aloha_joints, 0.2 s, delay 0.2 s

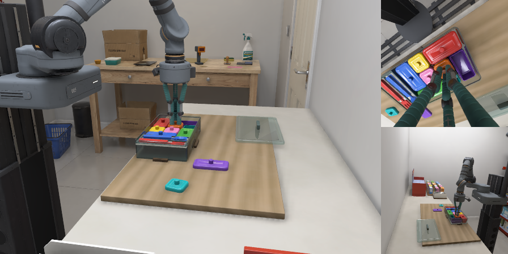R joints 40 -91 41 109 -9 35 31, 404 181 76, 0 0 -100, -20 98 0, 11. Torso joints 863. Base. Camera 644 -830 409, -17 93 -33, 98 18 0
[0.696, -1.595, 0.710, 1.908, -0.154, 0.612, 0.534, 0.09, 0.863, 0.000, 0.000, 0.000]

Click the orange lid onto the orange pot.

[0.705, -1.602, 0.718, 1.918, -0.148, 0.592, 0.546, 0.00, 0.863, 0.000, 0.000, 0.000]
